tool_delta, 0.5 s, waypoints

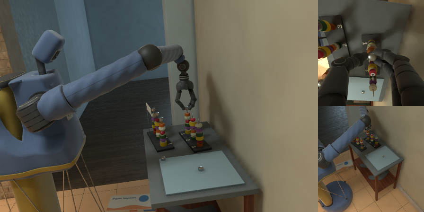R 125 535 1599, 1 100 -1, 99 -1 13, 14, tips 0 -19 177, 15 16 178, -15 19 178. Base. Camera 736, -3 31 95, 100 9 0

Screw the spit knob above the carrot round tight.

R497501502500500423516t500492500i500510500m500506500
